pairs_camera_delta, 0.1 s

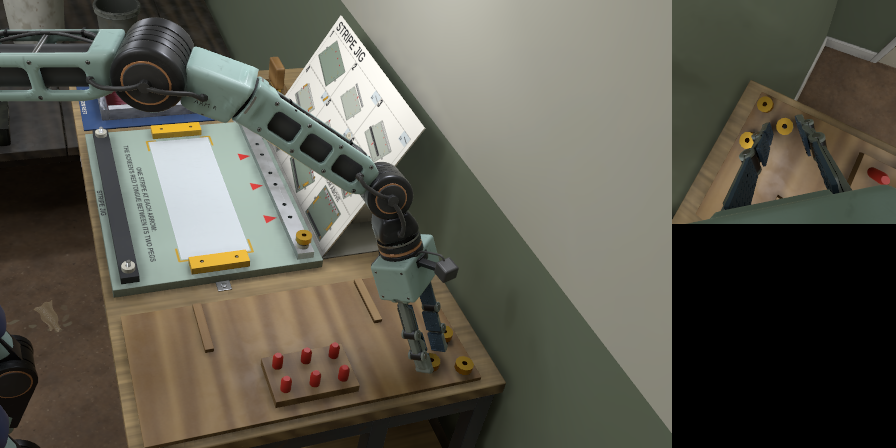R 145 194 1218, 27 86 43, -50 51 -70, 42. Base. Camera 943, 12 -77 -63

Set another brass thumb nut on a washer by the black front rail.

position x=+0 y=+3 z=+3 rotation rx=+0.0 ry=+0.0 rz=-0.1
